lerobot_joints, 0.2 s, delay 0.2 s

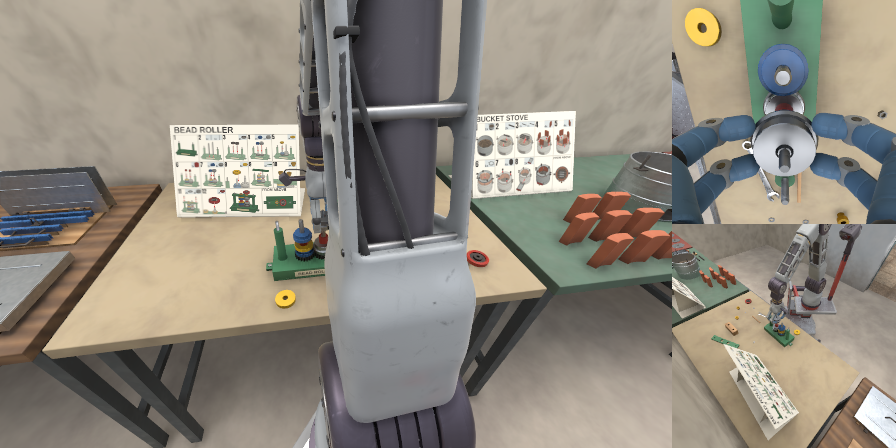R joints 44 13 123 0 45 3, 608 -298 140, 0 0 -100, 68 -73 0, 42, tips 18 -29 131, 18 29 131, -18 29 131, -18 -29 131. Torso joints 344. Head -56 37. Camera 283 118 530, 45 -66 -60, -82 -57 0
{"j1.pos": 44.3, "j2.pos": 12.6, "j3.pos": 122.6, "j4.pos": -0.3, "j5.pos": 44.8, "j6.pos": 3.2, "grip.pos": 33, "thumb_x.pos": 18.0, "thumb_y.pos": -29.1, "thumb_z.pos": 131.3, "index_x.pos": 18.4, "index_y.pos": 29.1, "index_z.pos": 130.8, "middle_x.pos": -18.4, "middle_y.pos": 28.8, "middle_z.pos": 130.7, "ring_x.pos": -18.4, "ring_y.pos": -28.6, "ring_z.pos": 131.0, "t1.pos": 344.1, "pan.pos": -55.5, "tilt.pos": 37.0}

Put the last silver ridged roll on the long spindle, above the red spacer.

{"j1.pos": 44.1, "j2.pos": 15.4, "j3.pos": 124.3, "j4.pos": -0.3, "j5.pos": 40.2, "j6.pos": 3.4, "grip.pos": 22, "thumb_x.pos": 18.1, "thumb_y.pos": -17.2, "thumb_z.pos": 125.8, "index_x.pos": 18.4, "index_y.pos": 11.2, "index_z.pos": 123.0, "middle_x.pos": -18.4, "middle_y.pos": 11.8, "middle_z.pos": 122.9, "ring_x.pos": -18.4, "ring_y.pos": -10.7, "ring_z.pos": 123.2, "t1.pos": 344.1, "pan.pos": -55.4, "tilt.pos": 37.0}
